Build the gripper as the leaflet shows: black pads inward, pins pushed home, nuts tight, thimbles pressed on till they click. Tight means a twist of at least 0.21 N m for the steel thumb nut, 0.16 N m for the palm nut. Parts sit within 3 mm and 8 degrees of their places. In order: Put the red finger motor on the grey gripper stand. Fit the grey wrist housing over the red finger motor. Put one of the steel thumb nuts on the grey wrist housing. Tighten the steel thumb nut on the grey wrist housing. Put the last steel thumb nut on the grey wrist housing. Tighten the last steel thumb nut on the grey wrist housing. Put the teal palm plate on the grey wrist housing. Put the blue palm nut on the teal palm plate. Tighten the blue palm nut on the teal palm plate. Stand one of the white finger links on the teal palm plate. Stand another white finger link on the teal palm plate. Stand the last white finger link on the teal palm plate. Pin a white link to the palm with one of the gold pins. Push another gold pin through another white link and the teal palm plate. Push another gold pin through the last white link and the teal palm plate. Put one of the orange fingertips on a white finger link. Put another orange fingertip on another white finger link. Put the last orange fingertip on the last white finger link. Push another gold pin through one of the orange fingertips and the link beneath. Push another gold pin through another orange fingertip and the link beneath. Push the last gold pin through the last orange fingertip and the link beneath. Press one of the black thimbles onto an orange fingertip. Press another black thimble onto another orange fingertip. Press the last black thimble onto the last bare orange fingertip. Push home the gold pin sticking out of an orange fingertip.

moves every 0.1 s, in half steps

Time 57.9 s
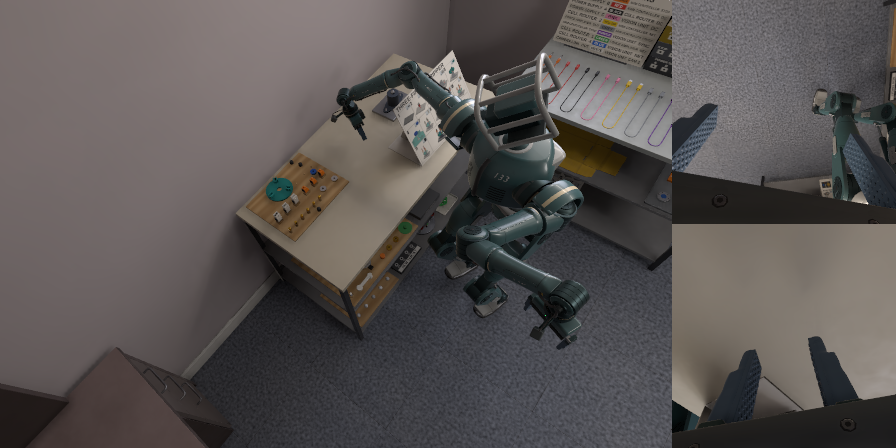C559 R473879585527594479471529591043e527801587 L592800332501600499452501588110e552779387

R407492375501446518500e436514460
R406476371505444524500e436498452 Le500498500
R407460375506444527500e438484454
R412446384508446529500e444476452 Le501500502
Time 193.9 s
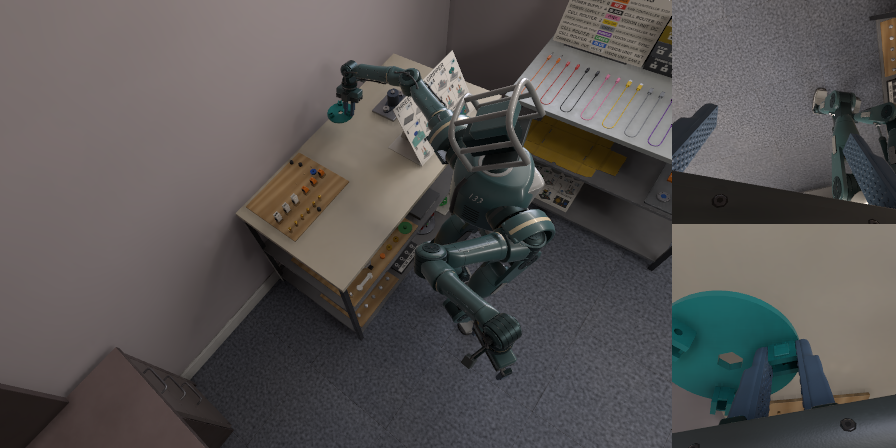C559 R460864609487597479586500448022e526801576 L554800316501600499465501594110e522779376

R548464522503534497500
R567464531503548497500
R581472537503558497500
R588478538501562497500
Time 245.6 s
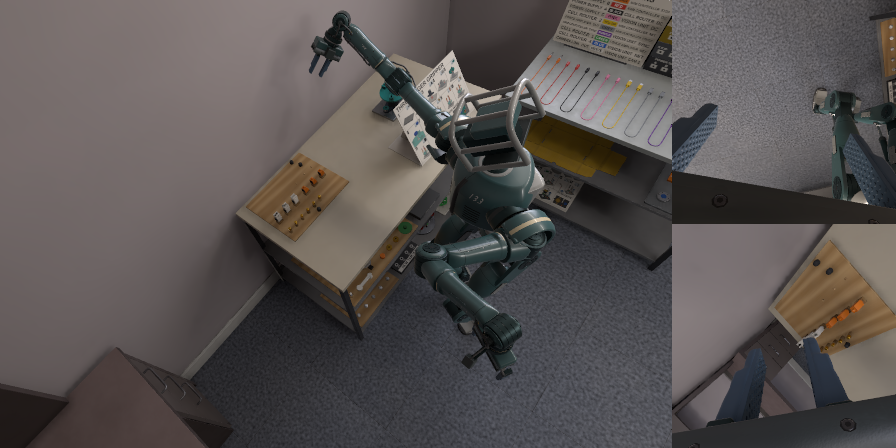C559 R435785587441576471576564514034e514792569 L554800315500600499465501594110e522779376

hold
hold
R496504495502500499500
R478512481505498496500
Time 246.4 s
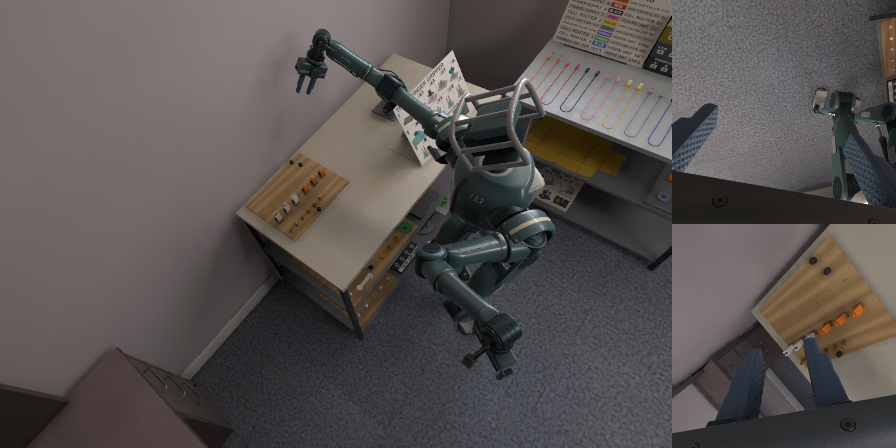C559 R418797571453585477580552529034e505791563 L554800316500600499465501594110e522779376

R404608373532480479500e430504433
R412624362534476478500e430514420
R423638357536474479500e432522410
R439644359538472482500e440532409
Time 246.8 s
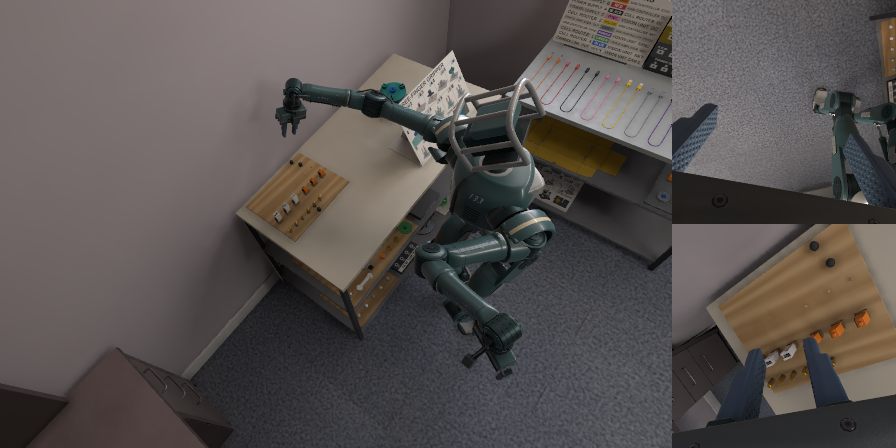C559 R400824541471595494579528554034e490794546 L554800316501600499465501594110e522779376

R457644364537472485500e449536409
R473636376534472487500e460538413
R486622390528472489500e469534419
R496602409523476494500
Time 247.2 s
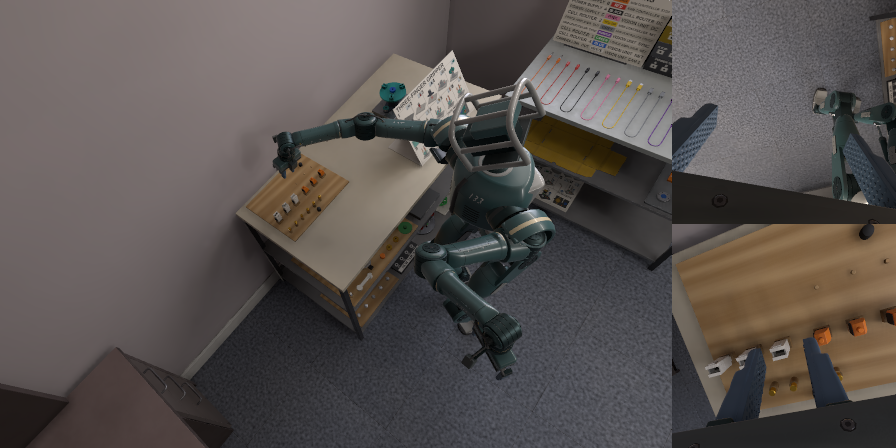C559 R395852516479597512568506573034e480801527 L554800315500600499465501594110e522779376

R500576434518482496500
R502548457510488498500
R502522479504494498500
hold
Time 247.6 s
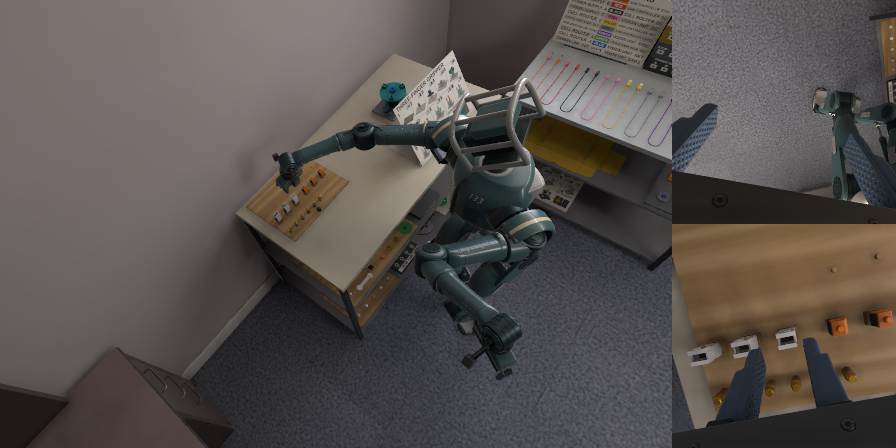C559 R396861508480597517562499578034e479806519 L554800316501600499465501594110e522779376

hold
hold
R500524500
R500548500
R500560500
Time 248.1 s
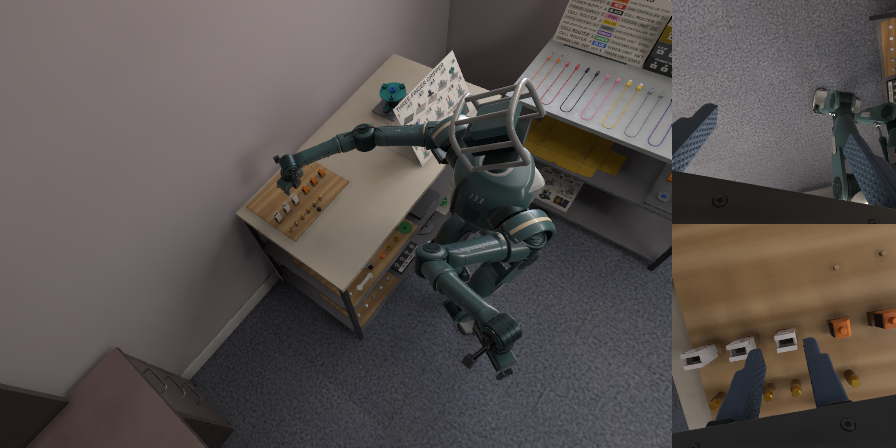C559 R396866509480597517562499578034e479808519 L554800316500600499465501594110e522779376

R497554499
R499532498
R500510500
R500500500
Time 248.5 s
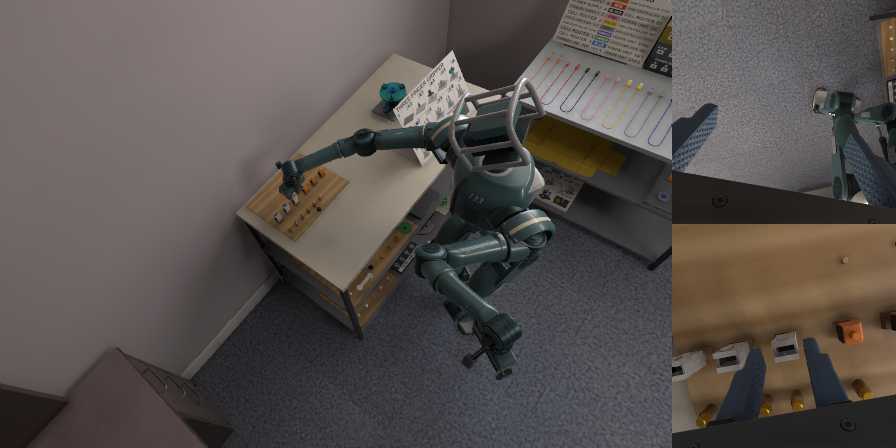C559 R395873508480597517562499578034e479812516 L554800315500600499465501594110e522779376

hold
R500502500
R499516503
R497528503502502499500
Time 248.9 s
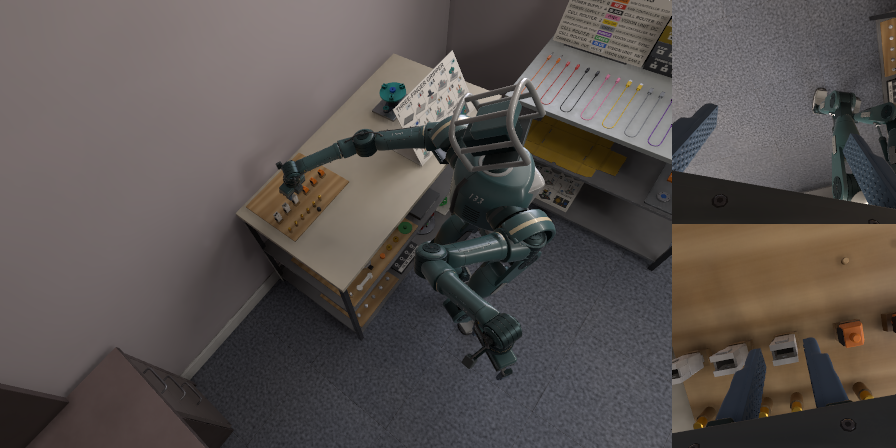C559 R395876509480597517562499578034e479812516 L554800316500600499465501594110e522779376

R498532501
R500524500500502500500
R500512500
hold
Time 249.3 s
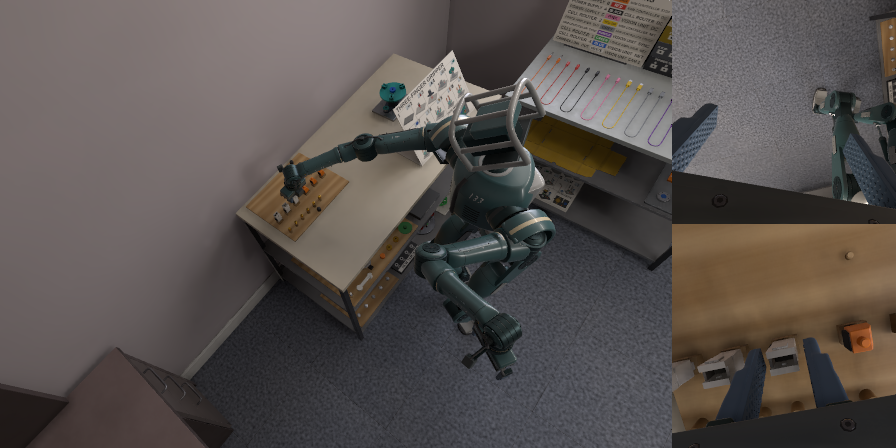C559 R395880509480597517563499578034e479814512 L554800316500600499465501594110e522779376

hold
R501500502500500500480
hold
hold
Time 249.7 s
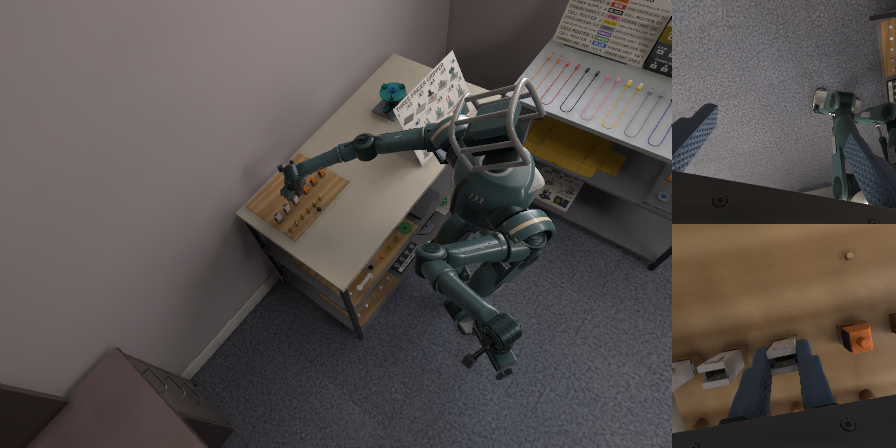C559 R395880509480597517563499578022e479814513 L554800316500600499465501594110e522779376

hold
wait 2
R500484500500500500490
R501464502
R506440508
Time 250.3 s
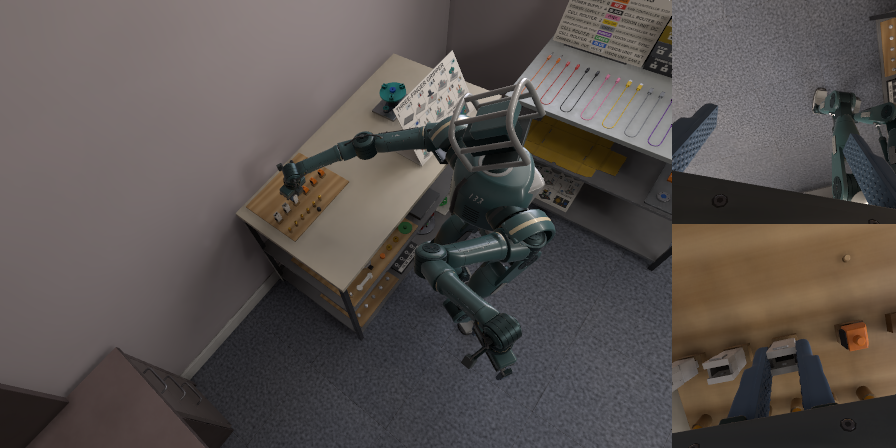C559 R395876509480596517563499578022e479813515 L554800316501600499465501594110e522779376

R515426517
R533418538
R552416555500502500500
R567424573500506500500
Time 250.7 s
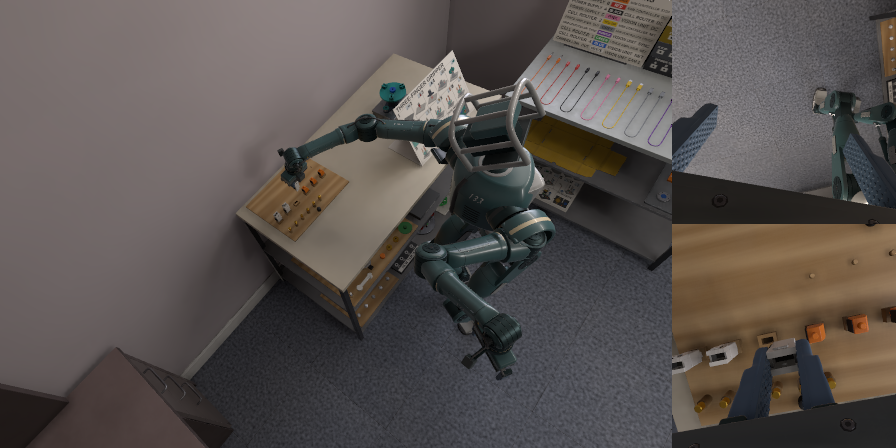C559 R402860516480596518563499577022e483806533 L554800315501600499465501594110e522779376

R575438582499508498500
R580452586499510498500
R581462588499510498500
R582468592499512498500
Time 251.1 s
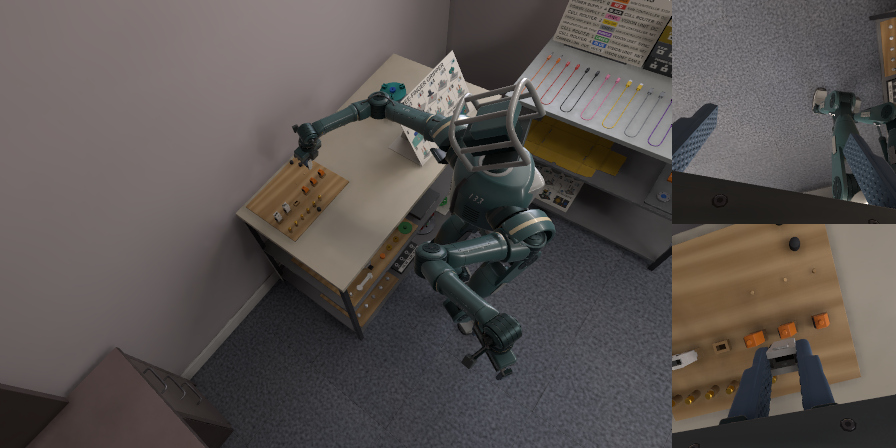C559 R418848534481596519568499573022e496802555 L554800316500600499465501594110e522779376

R585474593499512498500
R585478593499512498500
R586482595501512497500
R585486593501512497500
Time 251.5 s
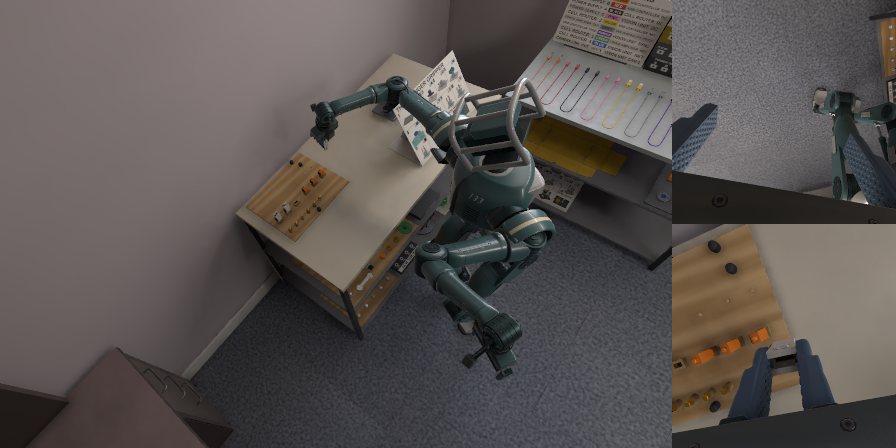C559 R437843553483596520575499567022e514801570 L554800316500600499465501594110e522779376

R585490593499512498500
R586492595499510498500
R586492595500510500500e595498533
R585494593500512500500e591504526
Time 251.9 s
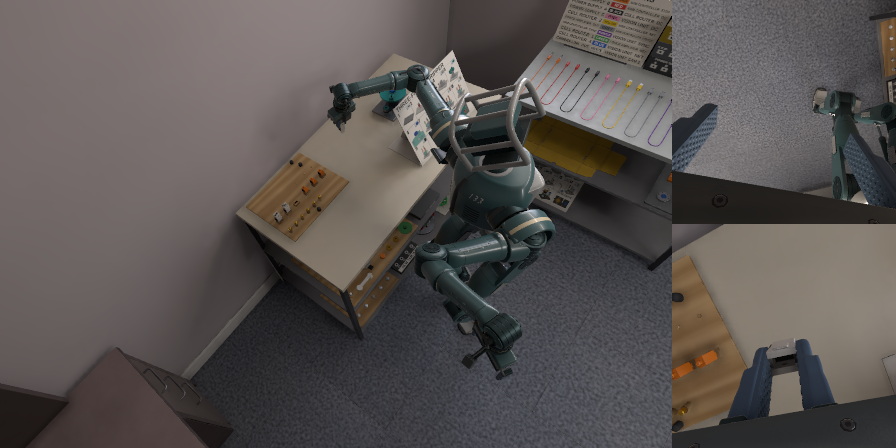C559 R455841573485597521580499561022e535799579 L554800316500600499465501594110e522779376

R585498593499512498500
R585500593501512497500
R586502595502512499500
R585502593502510499500e580500501
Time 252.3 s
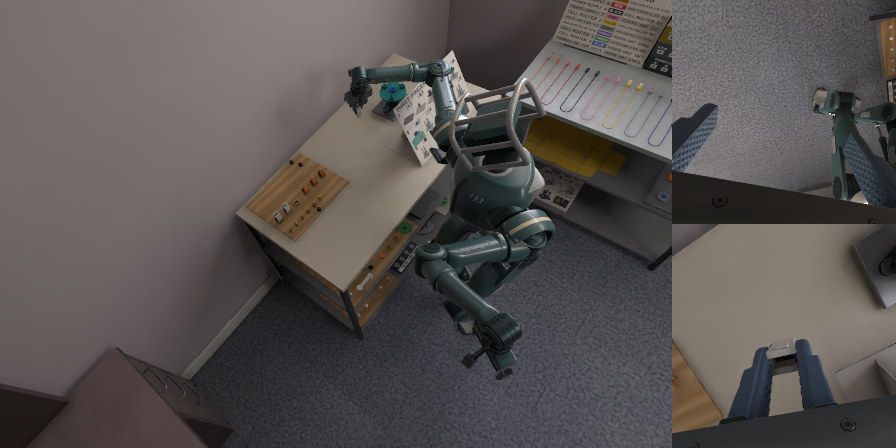C559 R471841590488597522584498554022e554799582 L554800316500600499465501594110e522779376

R585504593500510500500e573508497
R583506594500512500500e567506493
R583508594503512501500e562502491
R585510593502512499500e557504489
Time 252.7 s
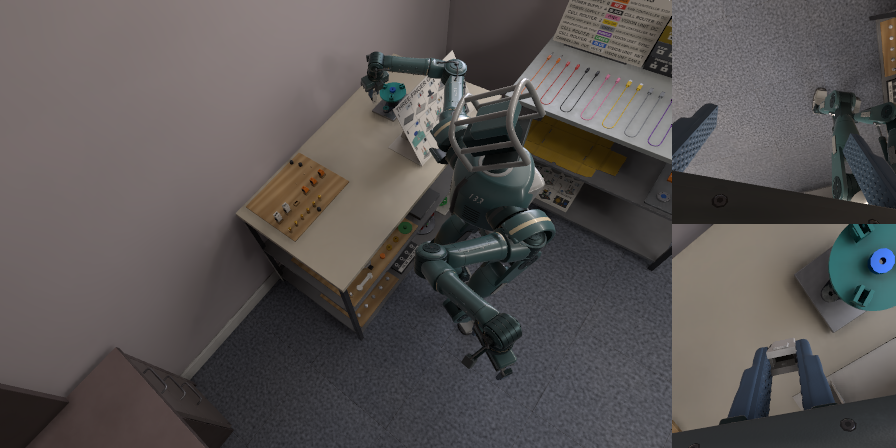C559 R492842613489596524589498546022e569800581 L554800316500600499465501594110e522779376

R585512593500512500500e546504490
R585514593500512500500e538504491
R584516591503512501500e530504493
R580520586503510501500e520506495
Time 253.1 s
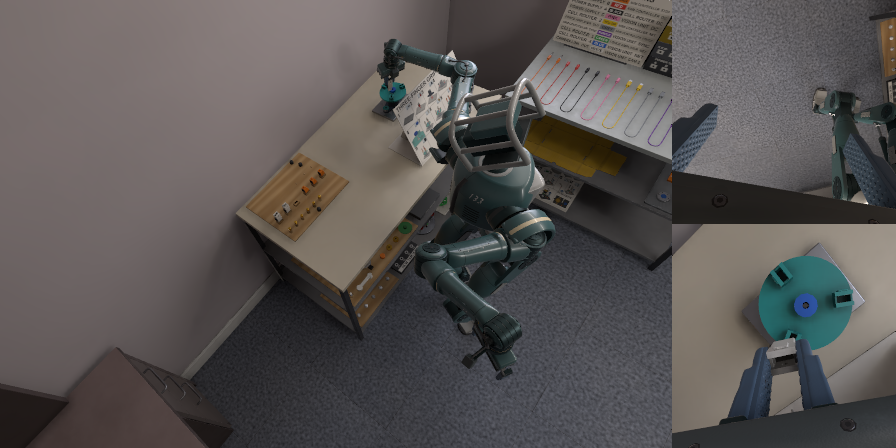C559 R510845632491596525592499538022e577801578 L554800316500600499465501594110e522779376

R572524579502508499500e513510494
R552524560502506499500
R533522538
R515514517
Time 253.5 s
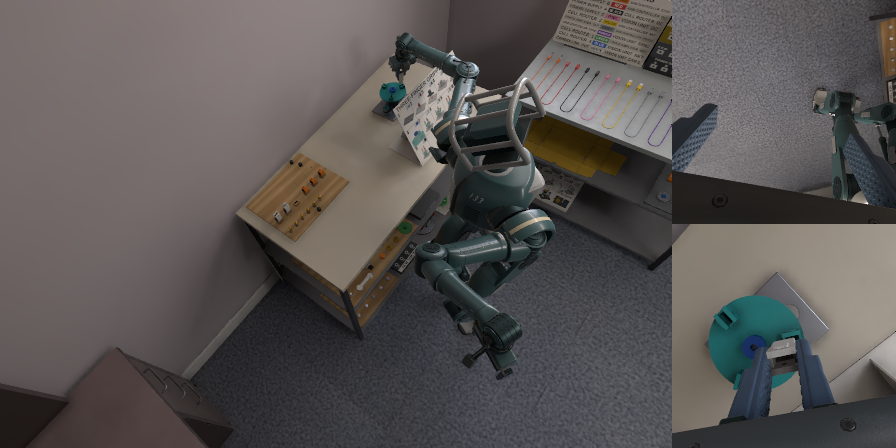C559 R522850645492596526594498534022e578803578 L554800316500600499465501594110e522779376

hold
hold
hold
hold
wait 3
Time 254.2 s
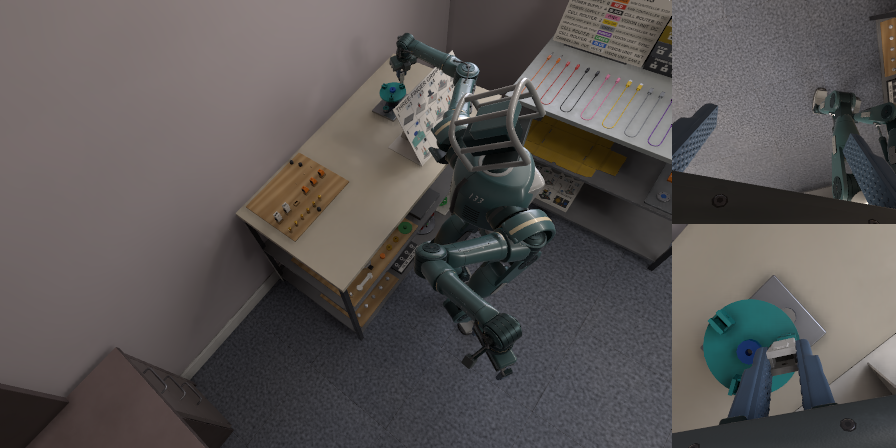C559 R523851646493596526594498534022e578803578 L554800316500600499465501594110e522779376

R499504498
R501508497
R501510497
R502510499
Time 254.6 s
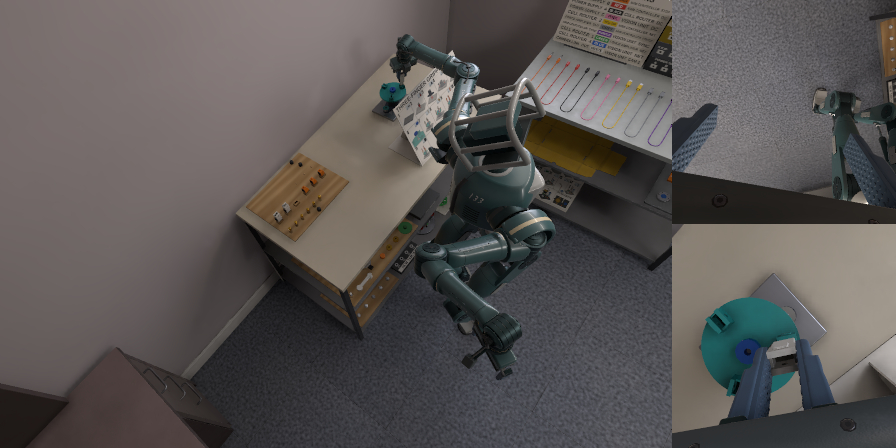C559 R523852646493596526594498534022e579803578 L554800316500600499465501594110e522779376

R502506499
hold
hold
R500500500
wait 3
R501500502
hold
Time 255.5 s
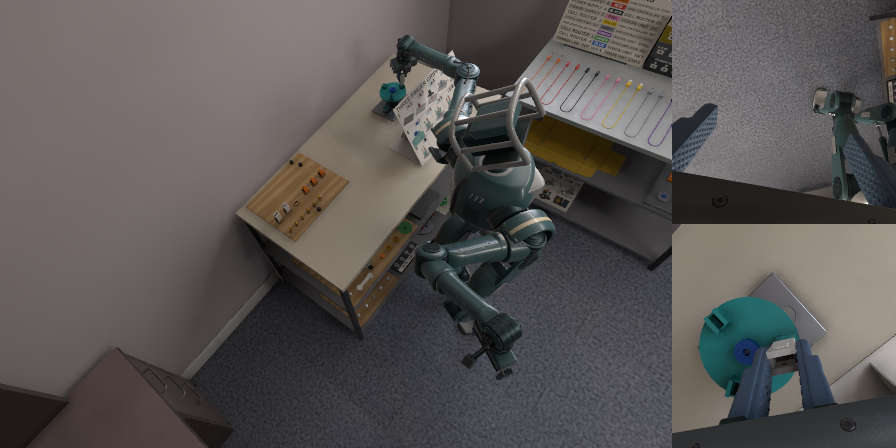C559 R523853646493596526594498534022e579803578 L554800316500600499465501594110e522779376

hold
hold
R500502500
R500506500
R500510500
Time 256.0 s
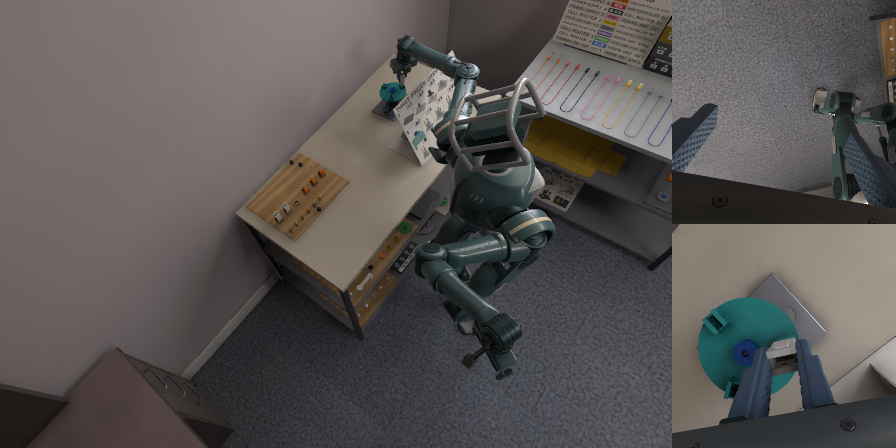C559 R523854646493596526594498534022e579804578 L554800316500600499465501594110e522779376

R500512500
R500512500
R500512500
R500512500
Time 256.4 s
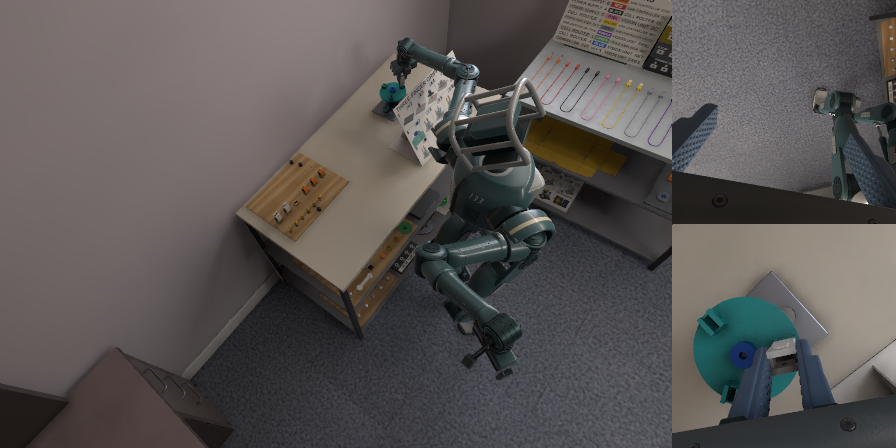C559 R523856646493596526594498534022e579804578 L554800316500600499465501594110e522779376

R500512500
R500510500
hold
hold
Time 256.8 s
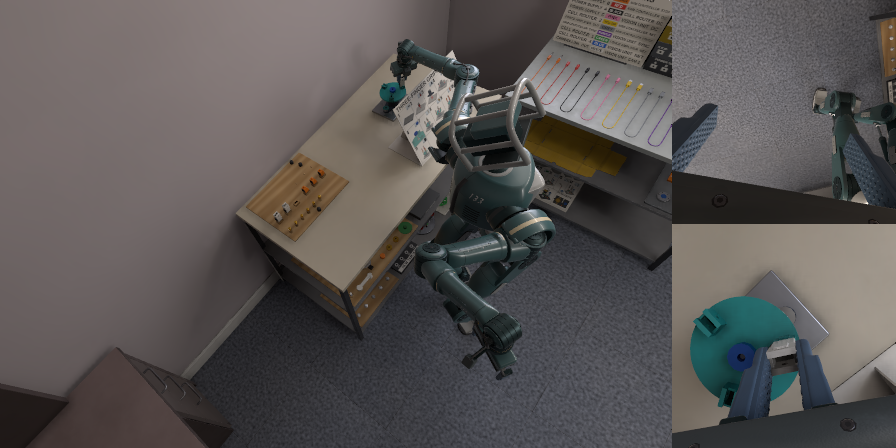C559 R523858646492596526594498534022e579805578 L554800315500600499465501594110e522779376

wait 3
R503502501
hold
hold
R500502500500500500514
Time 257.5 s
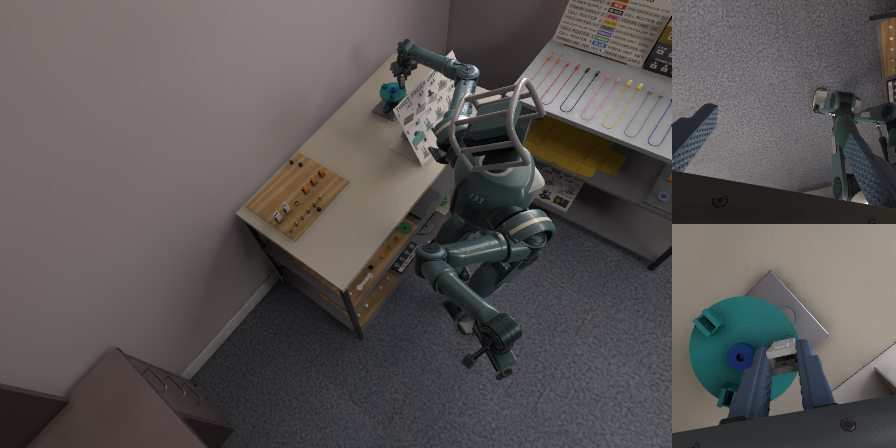C559 R523858646492596526594498534022e579805578 L554800315500600499465501594110e522779376

R500502500500500500508
hold
hold
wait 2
R501488497
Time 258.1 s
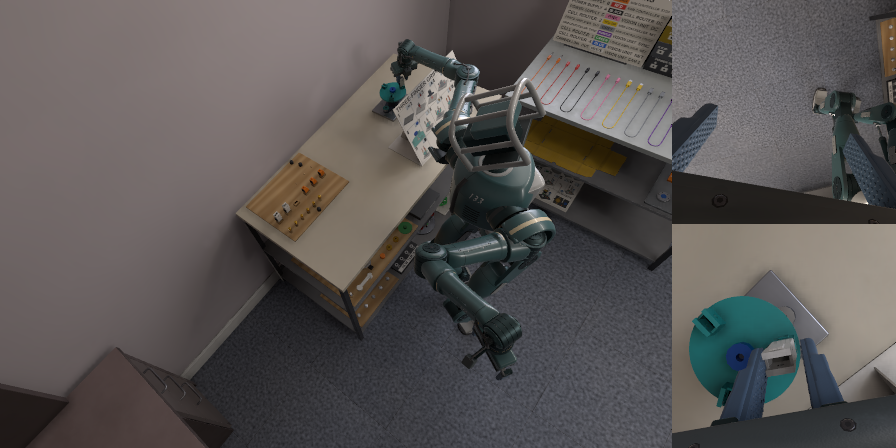C559 R523858646492596526594498534030e579805578 L554800315500600499465501594110e522779376

R501476493
R503468492e506492499
R503466492e504494500
R502456495e505488497
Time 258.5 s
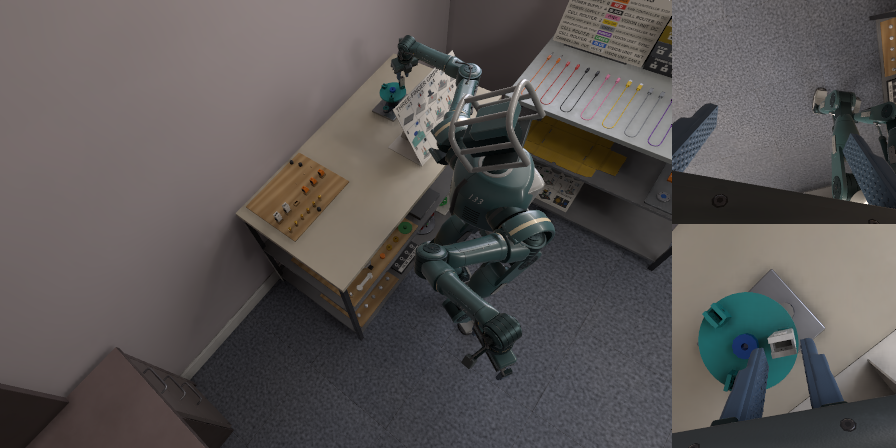C559 R524851644492596526594498535030e581804577 L554800316501600499465501594110e523780376

R501448497e502484499
R500454500e497484503
R500464500
R498480501
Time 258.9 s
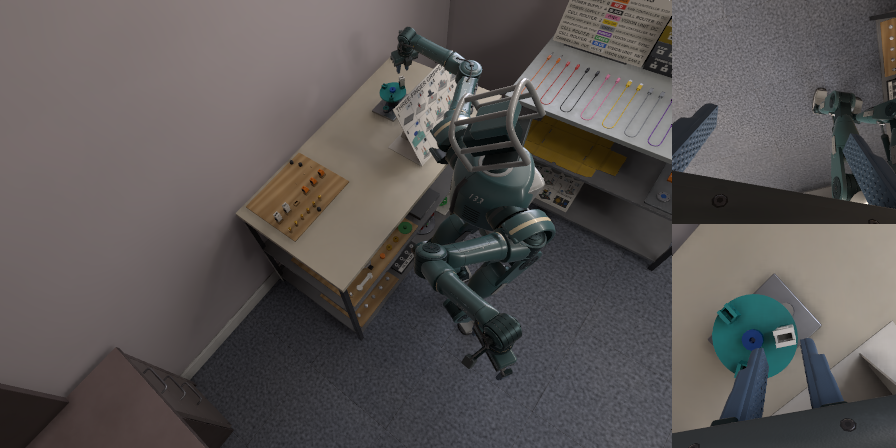C559 R524842644492596526594498534030e581800577 L554800316500600499465501594110e522779376

R500494500
hold
hold
B504501503
B515506512
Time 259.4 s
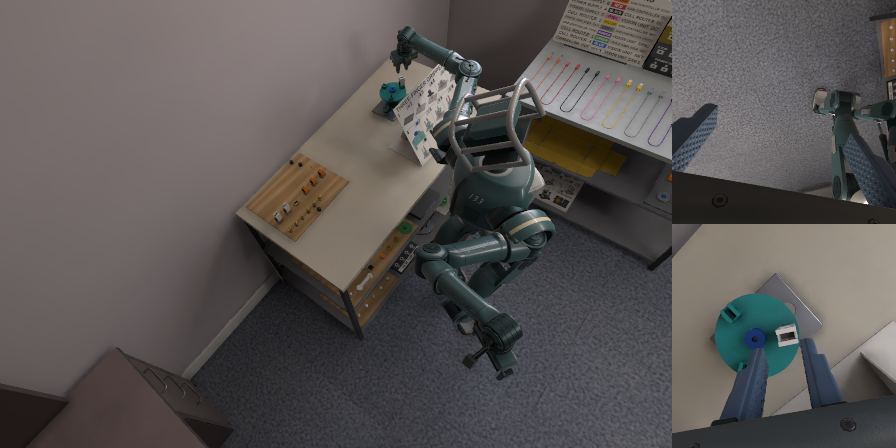C559 R522842643492596526594498535030e580800577 L554800315500600499465501594110e522779375

B528511522
B535513526
B530511523
B516506512
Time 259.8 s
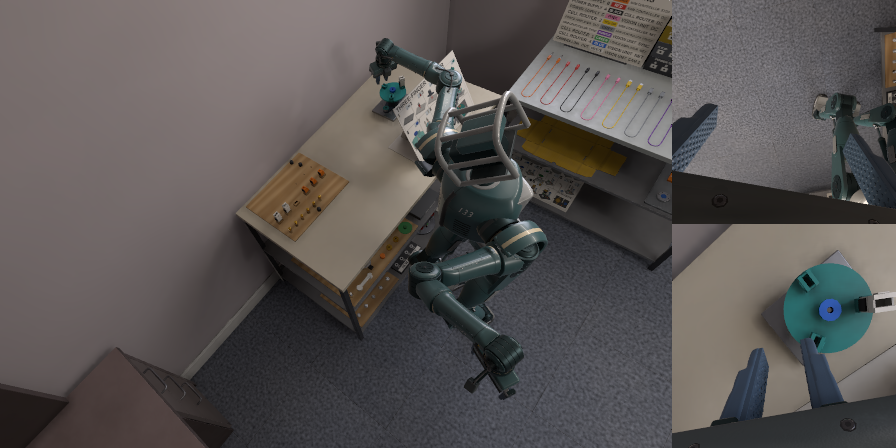C559 R498841628491596526591498541030e561800568 L553801303501600499459501591110e518779363

hold
hold
hold
hold
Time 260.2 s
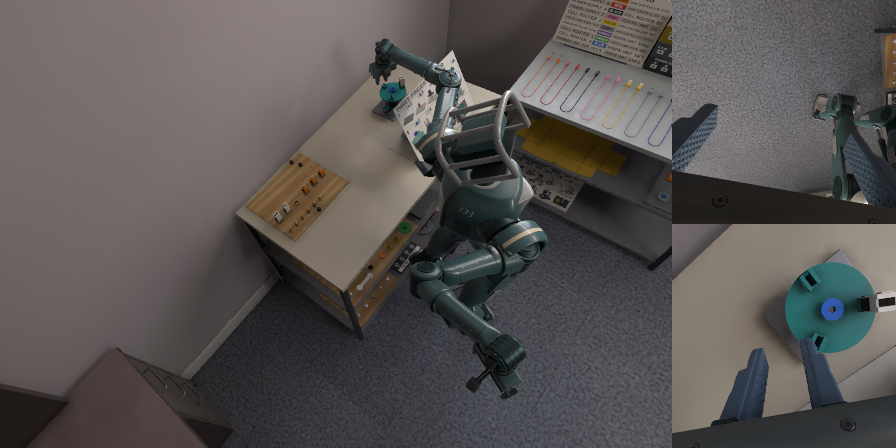C559 R499842629490596526591498541030e561800567 L553800304500600499459501591110e517779362

hold
hold
hold
hold
R487492483500500500504
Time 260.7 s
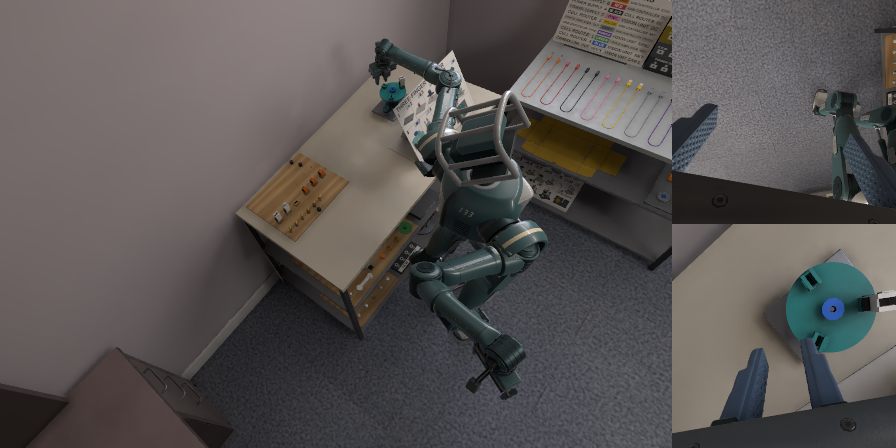C559 R499842629490596526591498541030e560800567 L553800304501600499459501591110e517779362

R469486463500498500500
R446490437500494500500
R430498417500492500500e483502506
R420506406499492498500e472504506
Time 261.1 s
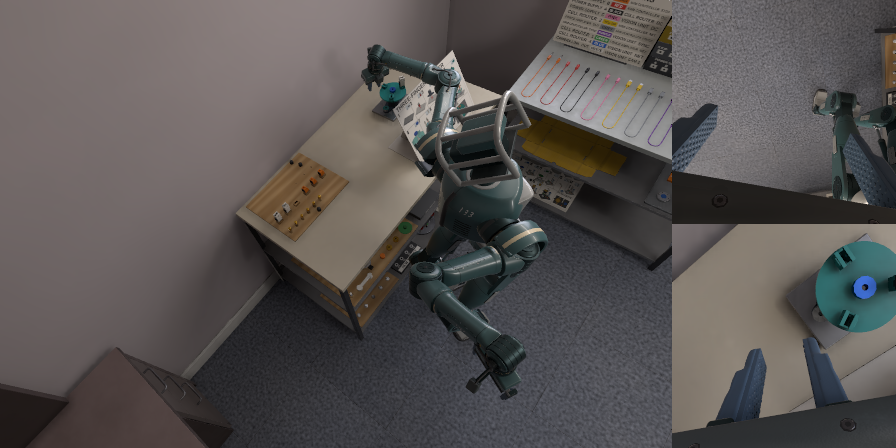C559 R491840619489596525590498544034e559799567 L553800304501600499459501591110e517779362

R417510403497490499500e462500508
R417516399497490499500e454500509
R415514399498490501500e452504508
R416516401498490501500e443502507
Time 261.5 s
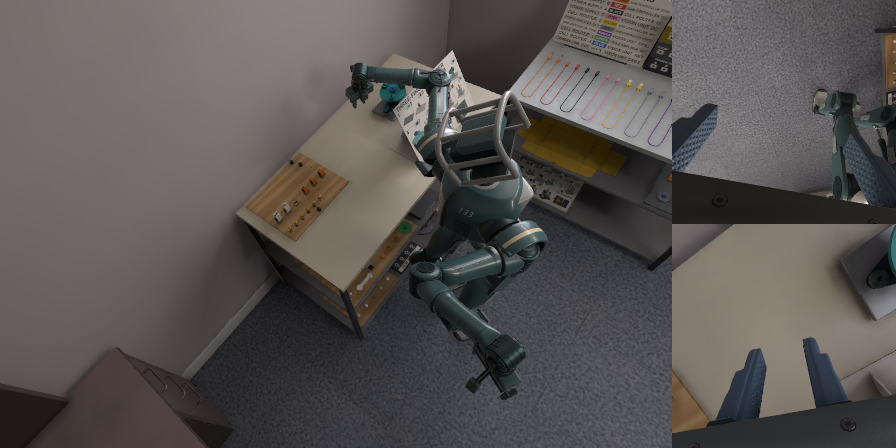C559 R473842598489596524587498550034e550799569 L553800304501600499459501591110e517779362

R416518401500490500500e431498505
R416518401500490500500e426502502
R416520401498488501500
R416520401498488501500
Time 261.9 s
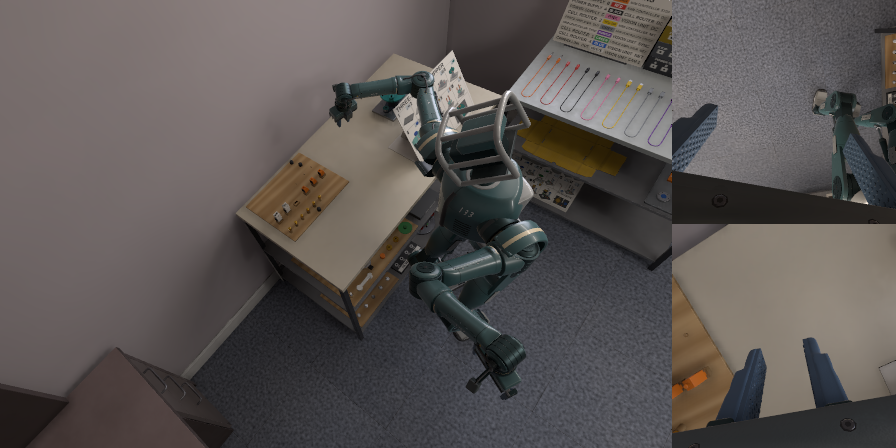C559 R452847575486596523582498557034e534799569 L553800304501600499459501591110e517779362

R418522402500490500500
R416520401500490500500
R416522401498490501500
R416524401498490501500
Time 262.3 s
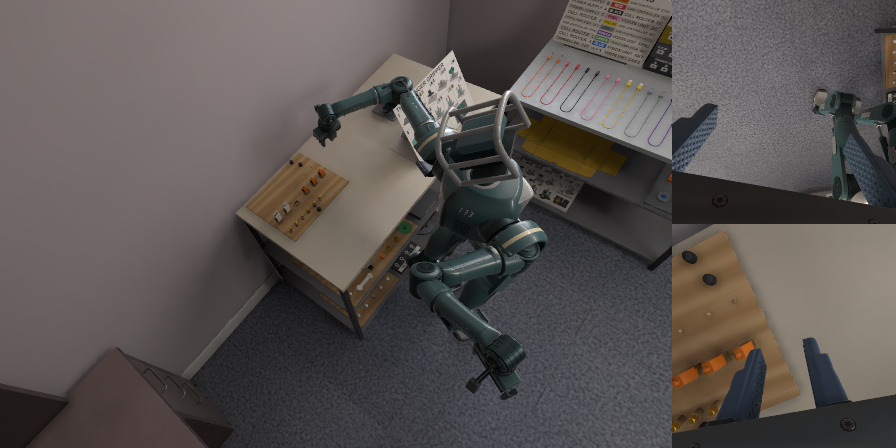C559 R434851554485597521577498563034e514799565 L553800304501600499459501591110e517779362

R418524402500490500500
R418524402500490500500
R418526401501490502500
R417528403501490502500e412510431
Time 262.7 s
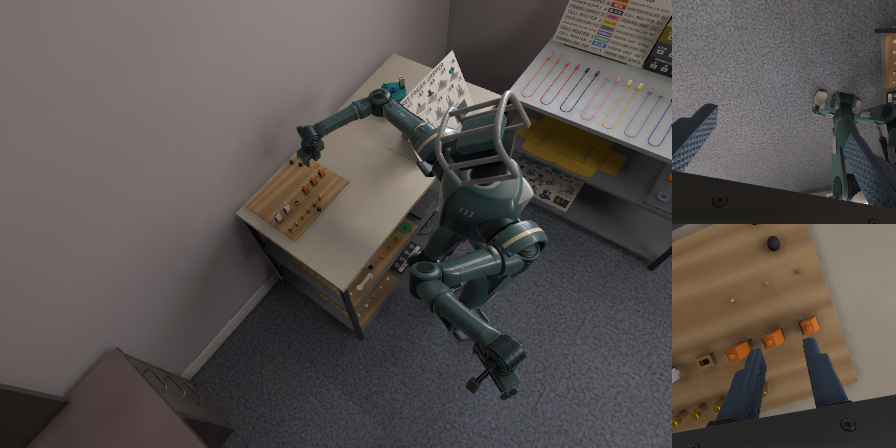C559 R416857533484597520573498569034e493802553 L553800304501600499459501591110e517779362

R417528403498490501500e415510421
R417528403498490501500e420508413
R419532404501488502500
R422532407501490502500
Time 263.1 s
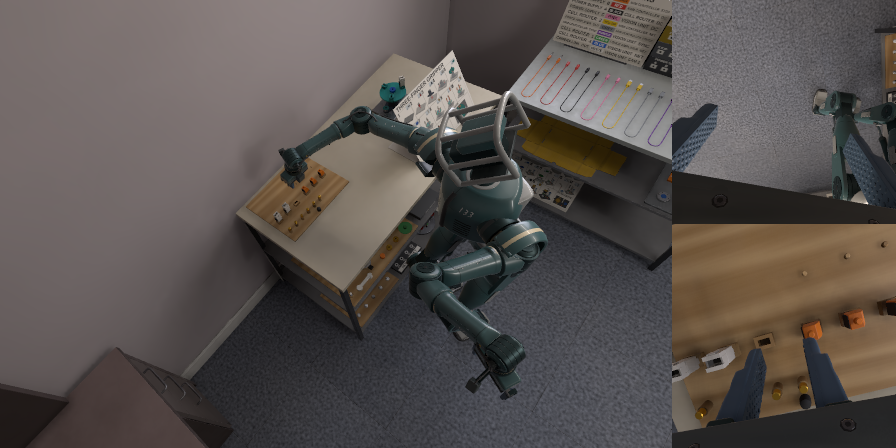C559 R399863512482597518567498574034e475804535 L553800304501600499459501591110e517779362

R430538417501492502500
R447536439501494502500
R466530461
R484516485
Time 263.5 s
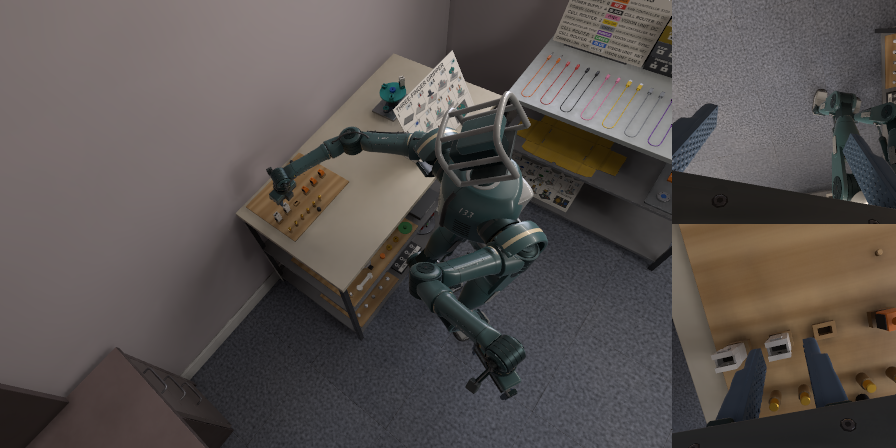C559 R387871499482597518564498577034e467808515 L553800304501600499459501591110e517779362

R494504496
R498500501
hold
hold
R499512503498498501500
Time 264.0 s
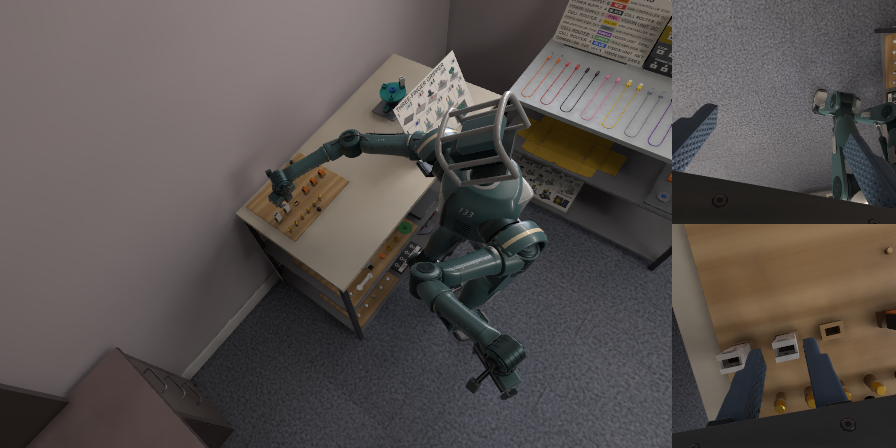C559 R386872498481596518564498577034e466809514 L553800304501600499459501591110e517779362

R499524503
R500532500498498501500
R499530498
R500524500
